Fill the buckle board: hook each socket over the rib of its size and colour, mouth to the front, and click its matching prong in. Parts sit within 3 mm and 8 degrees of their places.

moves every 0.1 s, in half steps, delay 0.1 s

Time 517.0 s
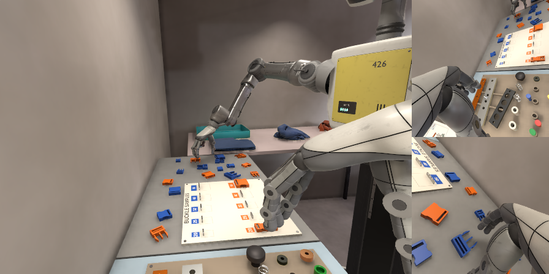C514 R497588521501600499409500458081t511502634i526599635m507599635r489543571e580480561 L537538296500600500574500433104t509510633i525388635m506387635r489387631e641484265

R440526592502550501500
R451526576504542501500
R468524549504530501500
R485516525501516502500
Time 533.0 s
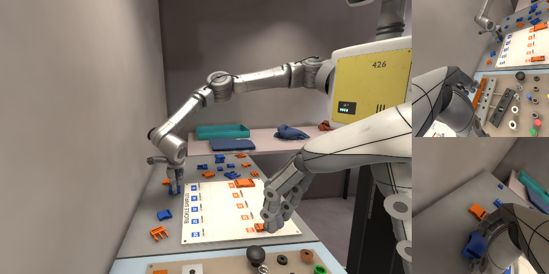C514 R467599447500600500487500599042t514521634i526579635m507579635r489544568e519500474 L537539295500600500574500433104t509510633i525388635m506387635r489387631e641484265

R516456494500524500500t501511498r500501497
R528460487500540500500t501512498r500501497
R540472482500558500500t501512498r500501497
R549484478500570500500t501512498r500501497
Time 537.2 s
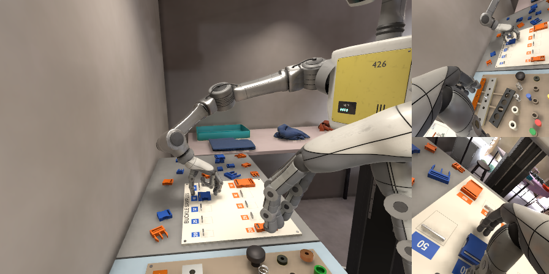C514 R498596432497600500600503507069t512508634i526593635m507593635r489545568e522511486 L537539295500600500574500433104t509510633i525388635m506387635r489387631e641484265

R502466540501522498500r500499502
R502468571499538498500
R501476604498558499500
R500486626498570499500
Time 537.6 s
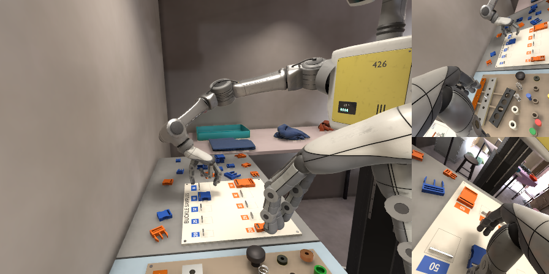C514 R498589442497600500599503486070t512508634i526594635m507594635r489544571e523507498 L537539295500600500574500433104t509510633i525388635m506387635r489387631e641484265

R501494637499576498500
R500498639499578498500
R501500637499580498500
R501502635499578498500
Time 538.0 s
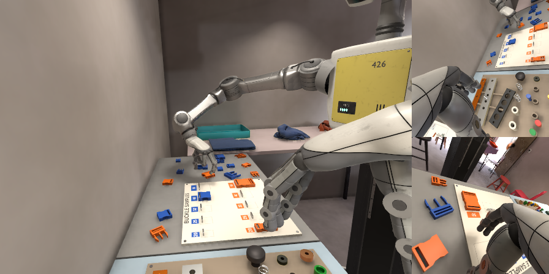C514 R498588471499600501575502434070t512508634i526594635m507594635r489543571e537503527 L537539296500600500575500433104t509510633i525388635m506387635r489387631e641484265

R501510635498578499500
R502518633500576500500
R501524620500568500500
R502526602499558502500
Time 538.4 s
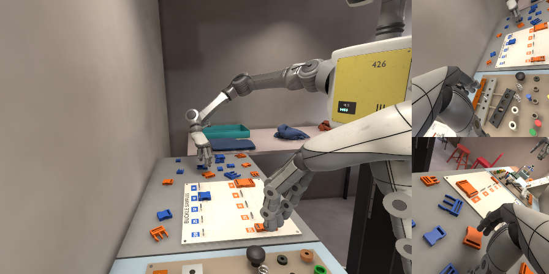C514 R498590499500600501527501404070t512508634i526594635m507594635r489543571e555499547 L537538296500600500575500433104t509510633i525388635m506387635r489387631e641484265

R501522566499538502500
R501516533499520502500e512496507
R502508509
hold
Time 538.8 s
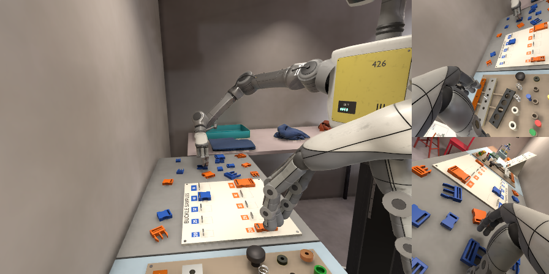C514 R498595512500600500502500400070t512508634i526594635m507594635r489543571e563498553 L537538296500600500575500433104t509510633i525388635m506387635r489387631e641484265

R502500499500500500500
hold
R504500499t500501500i500498500m500498500
R502510499t501504500i500495500m500495500
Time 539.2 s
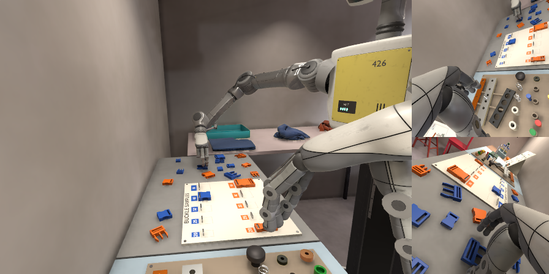C514 R498595512500600500502500400070t512508634i526594635m507594635r489543571e563498553 L537539296500600500574500433104t509510633i525388635m506387635r489387631e641484265

R502518499
R502522499t501504500i500495500m500495500
R502518499t501504500i500495500m500495500
R502512499t501504500i500495500m500495500
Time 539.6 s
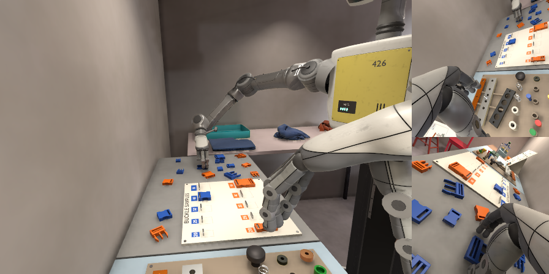C514 R498599512500600500502500400059t512512634i526587635m507588635r489543571e562500553 L537539296500600500574500433104t509510633i525388635m506387635r489387631e641484265

R502508499t501504500i500495500m500495500
R502504499t501504500i500495500m500495500
Rt501504500i500495500m500495500
Rt501504500i500495500m500495500
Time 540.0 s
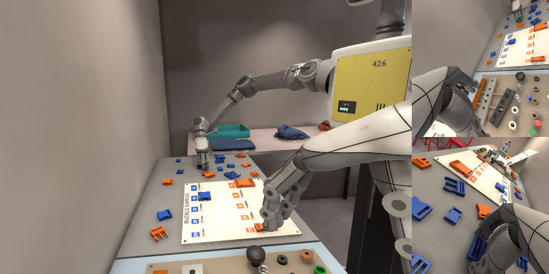C514 R498601512500600500502500400048t513517634i526581635m507581635r489543571e562502552 L537539296500600500574500433104t509510633i525388635m506387635r489387631e641484265

Rt500499500i500495500m500495500
Rt501509499i500496499m500496499
Rt502528494i499489497m499489496r500500497
R502490501t505545486i498482495m499482493
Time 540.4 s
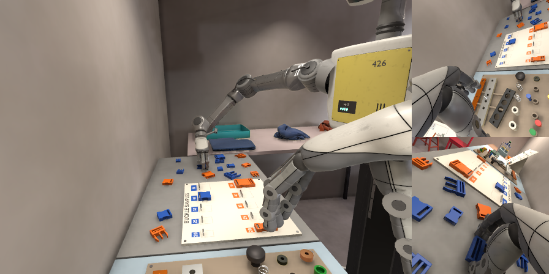C514 R498601512500600500502500400044t513518634i526578635m507578635r489543571e562502552 L537539296500600500575500433104t509510633i525388635m506387635r489387631e641484265

R502478499t505546484i497479494m499480492r500500497
R503464495t505547483i497476493m499477491r500500497
R506456487t505546483r500500497
R512452464t505546483r500500497
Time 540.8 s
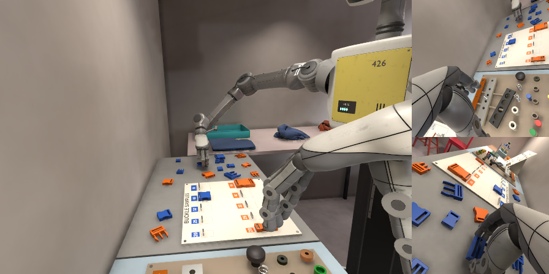C514 R499596511500600500502500400042t514520634i525578635m507578635r489544566e563499553 L537539296500600500574500433104t509510633i525388635m506387635r489387631e641484265

R518456432500498500500t505546482r500501497
R524466401t505546482r500501497
R530480380500498500500t505546482r500501497
R535490369t505546483r500501498
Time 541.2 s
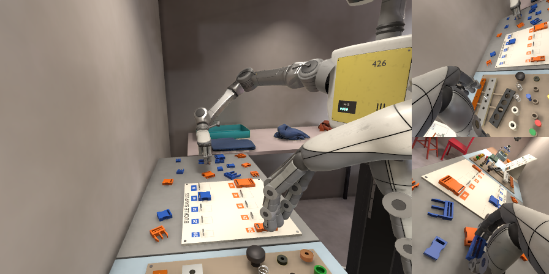C514 R502588495500600501503501400041t514520634i525578635m507578635r489545562e563493553 L537539296500600500575500433104t509510633i525388635m506387635r489387631e641484265

R536494367498498499500t505546483
R536498367498496499500t505546483r500502499
R534502366t505546482
R534510366498498499500t505546482
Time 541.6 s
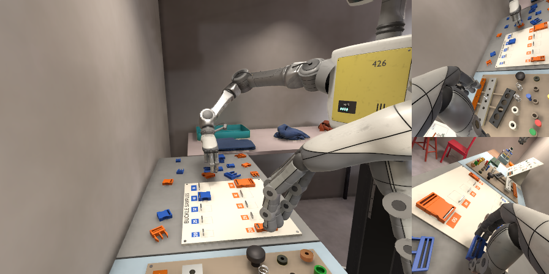C514 R509588466500600501505501400041t514520634i525578635m507578635r489546560e555495548 L537539296500600500574500433104t509510633i525388635m506387635r489387631e641484265

R534516371498498499500t505546483
R531522384500498500500t505546483
R526524401500498500500t505546482
R519518435t505546482
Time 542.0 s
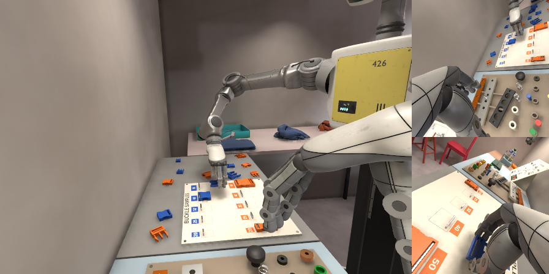C514 R515592439500600501506501400041t514520634i525578635m507578635r489547560e541499534 L537539296500600500574500433104t509510633i525388635m506387635r489387631e641484265

R511512468498498501500t504546482
R505506491t504546483
Rt504546483
Rt504546483
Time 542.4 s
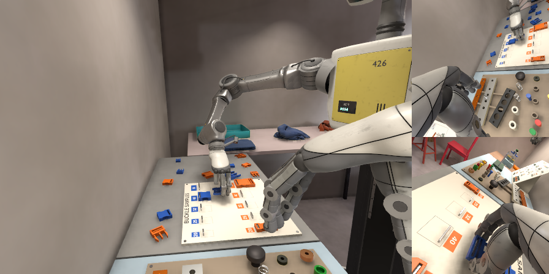C514 R517595432500600500508500400041t514520634i525578635m507578635r489547560e536502527 L537539296500600500574500433104t509510633i525388635m506387635r489387631e641484265

Rt504546482
R502500501t504546482
R500508500t504546482
R500516500501502498500t504546483
R499516502t504546483
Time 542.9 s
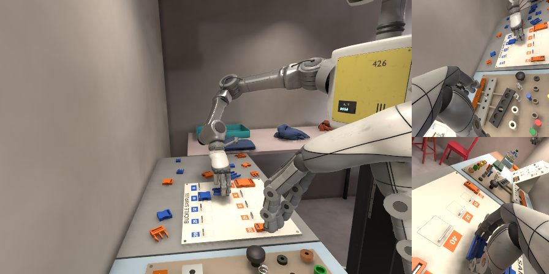C514 R517596432500600500508500400041t514520634i525578635m507578635r489547560e536502527 L537539296500600500575500433104t509510633i525388635m506387635r489387631e641484265

R498514501t504546482
R492508500t504546482
R488502499t504546482
R480498499t504546482
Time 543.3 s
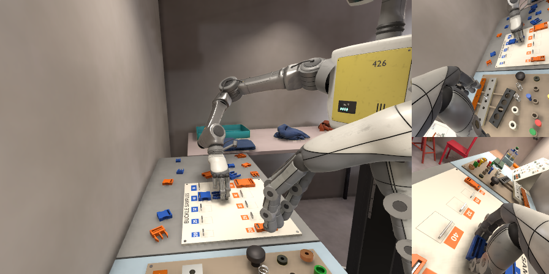C514 R516599432501600500507500400041t514520634i525578635m507578635r489547560e536505526 L537539296500600500574500433104t509510633i525388635m506387635r489387631e641484265

R473498499t504546482
R471498501t504546483
R469498500t504546483
R473500499t504546482
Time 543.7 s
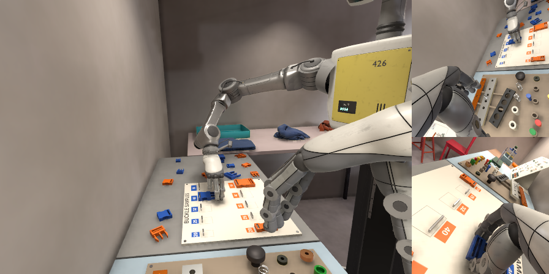C514 R510599432501600500507500400041t514520634i525578635m507578635r489547560e536507525 L537539296500600500574500433104t509510633i525388635m506387635r489387631e641484265

R478500498t504546482
R482500499t504546482
R478500498t504546482
R478500498t504546482
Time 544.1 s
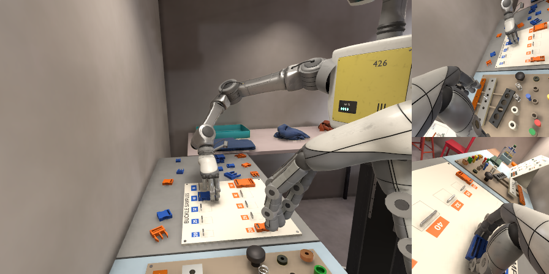C514 R507599432502600500507500400041t514520634i526578635m508578635r489547560e535508523 L538538296500600500574500433104t509510633i525388635m506387635r489387631e641484265

Rt505546482
R491500502t505546482
R501498502t505546482
R508498502t505546482
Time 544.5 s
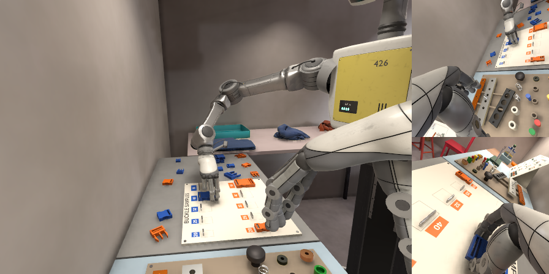C514 R507599432502600500507500400041t514521634i526578635m508578635r489547560e535509523 L538538296500600500574500433104t509510633i525388635m506387635r489387631e641484265

R512498501t505546482
R512498501t505546482
Rt505546482
Rt505546482
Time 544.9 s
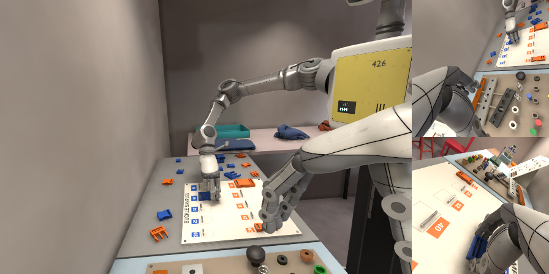C514 R508599432501600500507500400041t514520634i525578635m507578635r489547560e535507524 L537539295500600500575500433104t509510633i525388635m506387635r489387631e641484265

Rt505546482
Rt503536489i498481495m499482494
R504498501t501513498i499494499m500494498
R499498502t500499500i500501500m501500500
Rm500501500
